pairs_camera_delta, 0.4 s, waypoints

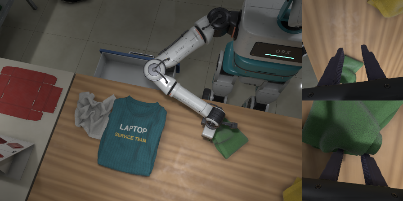R 280 151 1236, 10 34 93, -42 87 -27, 39. L 617 157 984, -20 46 86, -15 85 -50, 39. Base. Camera 2072, -10 -33 -94

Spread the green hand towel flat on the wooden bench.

R: position x=+5 y=-3 z=+17 rotation rx=+0.5 ry=-0.1 rz=+0.0 | L: position x=+0 y=+0 z=+0 | base forward=+0 left=+0 turn_left=+0.0
